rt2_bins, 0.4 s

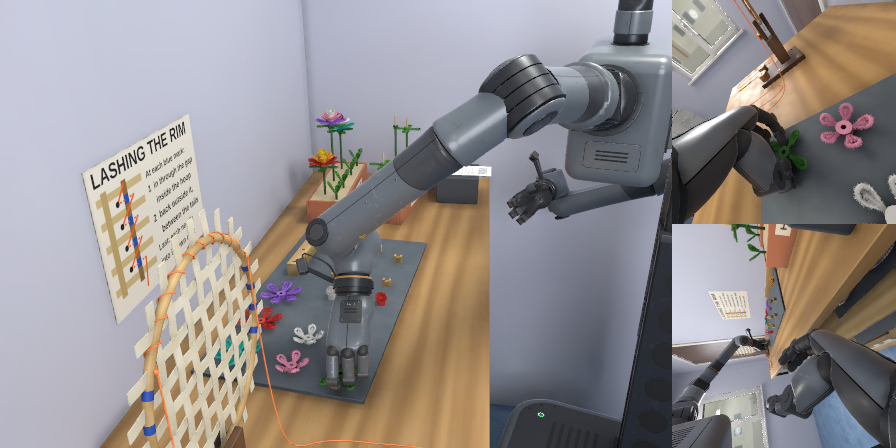R 217 -57 941, -34 83 44, 64 55 -53, 50, tips 17 13 124, 27 79 125, 6 80 125, -16 80 121. L 358 649 867, 0 0 -100, 39 -92 0, 9, tips 17 -28 108, 25 -63 109, 6 -44 74, -13 -40 66. Base. Camera -25 1328 1491, 45 -79 -41, -88 -47 -5

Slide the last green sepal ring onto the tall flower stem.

0 128 128 128 128 128 128 121 128 128 128 128 128 128 128 128 128 128 128 128 128 128 128 128 128 128 240 128 129 128 128 131 128 128 128 128 128 128 128 128 128 128
